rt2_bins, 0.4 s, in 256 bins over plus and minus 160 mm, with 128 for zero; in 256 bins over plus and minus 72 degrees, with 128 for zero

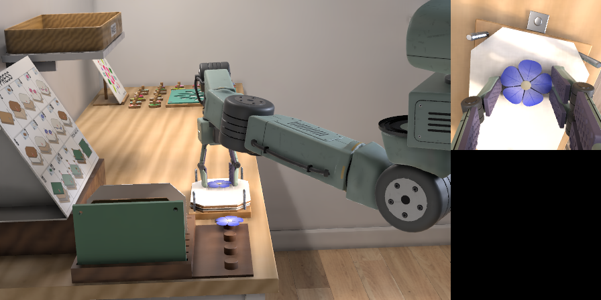R 784 -388 46, 0 0 -100, -78 -63 0, 57. Base. Camera -13 1129 587, 44 -86 -27, -89 -45 -3

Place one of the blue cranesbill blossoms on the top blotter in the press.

0 128 128 128 128 128 128 110 128 128 128
